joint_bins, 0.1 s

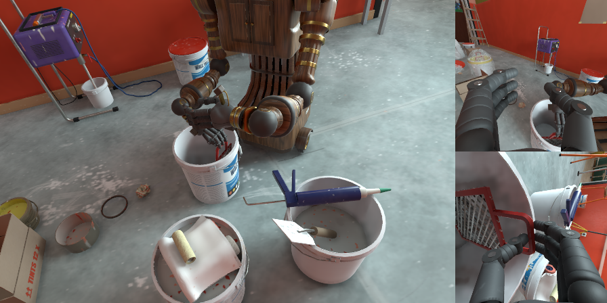R joints -5 -1 99 51 -90 -84, 427 -46 350, 5 79 -61, 5 61 79, 7, tips 0 -13 144, 23 12 146, 0 12 146, -23 11 146. L joints 36 3 81 91 -97 26, 605 27 694, -8 -99 -8, -100 8 -1, 45, tips 0 32 145, 23 -30 146, 0 -31 147, -23 -30 147. Torso joints 344. Camera 1145 509 1204, -57 -42 -71, -48 87 -13

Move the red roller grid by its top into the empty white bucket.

128 126 126 125 130 127 0 128 128 128 128 128 128 128 128 128 128 128 128 129 128 127 128 128 127 91 128 128 128 128 128 128 128 128 128 128 128 128 128
